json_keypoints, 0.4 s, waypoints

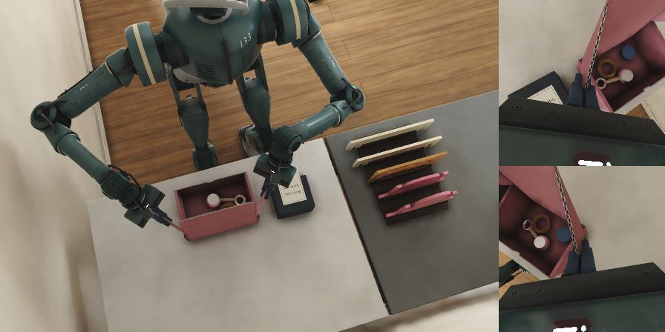R 485 -306 156, 43 37 -82, 65 -76 0, 2. L 500 -3 157, 41 -41 -82, -71 -70 0, 2. Base. Camera 787 -150 1381, -30 10 -95, 32 95 0
{"right": {"points": [432.7, -351.3, 254.3, 477.4, -298.0, 155.9, 491.7, -314.7, 155.9]}, "left": {"points": [451.5, 45.6, 254.7, 492.5, -11.1, 156.6, 508.2, 4.4, 156.7]}, "base": [0.0, 0.0, 0.000]}

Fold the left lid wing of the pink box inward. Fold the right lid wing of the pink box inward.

{"right": {"points": [410.2, -315.8, 254.2, 468.7, -279.1, 155.5, 476.4, -297.6, 155.3]}, "left": {"points": [427.0, 9.7, 254.8, 483.5, -30.8, 156.5, 492.7, -13.0, 156.4]}, "base": [-0.1, 0.0, 0.000]}
